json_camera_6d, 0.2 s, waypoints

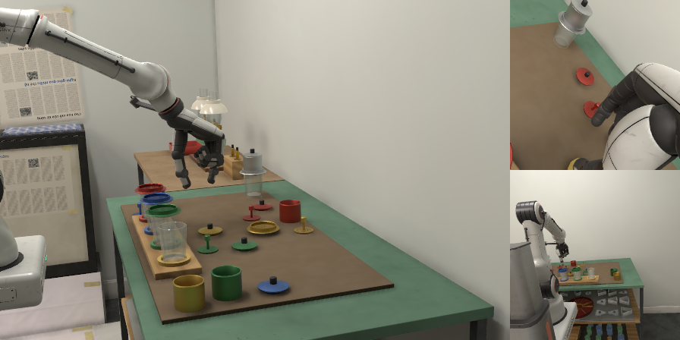R -145 22 1598, 4 98 18, 79 -14 60, 33, tips 21 29 176, 22 104 178, 9 62 105, -14 57 94, -30 55 85. Base. Camera 1270, -3 -98 -21
{"arm": {"position": [-0.145, 0.022, 1.598], "rotation": [-0.615, -0.115, 0.780, 0.787, -0.141, 0.600], "gripper": 0.033, "thumb": [0.021, 0.029, 0.176], "index": [0.022, 0.104, 0.178], "middle": [0.009, 0.062, 0.105], "ring": [-0.014, 0.057, 0.094], "little": [-0.030, 0.055, 0.085]}, "base": [0.000, 0.000, 0.000]}

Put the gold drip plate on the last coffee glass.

{"arm": {"position": [-0.096, 0.044, 1.587], "rotation": [-0.565, -0.108, 0.818, 0.824, -0.139, 0.550], "gripper": 0.033, "thumb": [0.021, 0.029, 0.176], "index": [0.021, 0.104, 0.178], "middle": [0.009, 0.062, 0.105], "ring": [-0.014, 0.057, 0.094], "little": [-0.029, 0.055, 0.085]}, "base": [0.000, 0.000, 0.000]}
